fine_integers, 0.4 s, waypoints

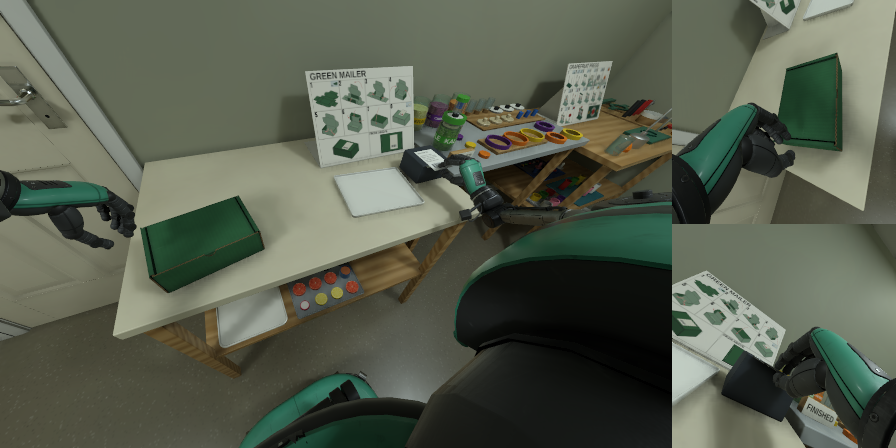R 482 -681 77, 90 -10 -42, 42 -5 91, 4, tips 15 36 124, 21 55 126, 4 55 126, -13 57 121, -28 58 109. L 529 161 143, -4 6 -100, -63 77 7, 17, tips 15 -34 123, 21 -65 125, 4 -67 125, -12 -67 122, -28 -69 109. Base. Head -30 42. Camera 129 -42 485, 55 -37 -75, -50 -87 7
48161,-68123,7724,15932,14205,9076,362,1536,3622,12431,2091,5479,12568,404,5489,12598,-1255,5727,12145,-2753,5762,10928,52886,16076,14252,10445,-29449,-1061,1693,1540,-3381,12325,2100,-6458,12483,410,-6690,12502,-1220,-6703,12178,-2763,-6928,10901,0,0,0,-5237,7341

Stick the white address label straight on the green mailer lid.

47966,-68128,7982,15944,14218,9070,0,1539,4139,12433,2079,5430,12503,403,5447,12500,-1258,5032,12155,-2762,5189,10931,53015,16368,14368,9984,-29483,-1176,2433,1530,-2783,12422,2117,-6729,12544,409,-6667,12497,-1223,-6743,12181,-2753,-6958,10899,-3,-4,0,-5232,7342
